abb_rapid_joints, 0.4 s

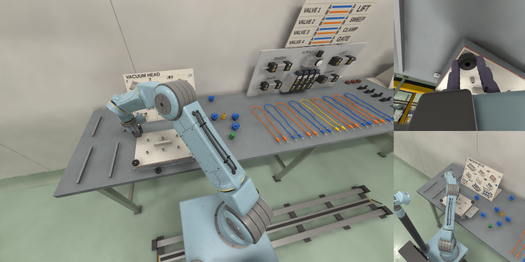R joints -28 47 22 76 -38 70 -9, 529 394 82, 1 0 -100, 67 -74 0, 28. Torso joints 500. Base. Camera 16 168 625, 65 -14 -75, -21 -98 0
MoveAbsJ [-27.9,46.8,21.9,76.4,-37.9,70.3,-8.5], vmax, fine, tool0;
g_MoveTo 28.5;
Set_torso [499.8];
Set_base [0.0,0.0,0.0];

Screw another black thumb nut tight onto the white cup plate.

MoveAbsJ [-34.2,47.4,10.3,72.8,-28.3,71.1,33.4], vmax, fine, tool0;
g_MoveTo 18.8;
Set_base [0.0,0.1,0.0];
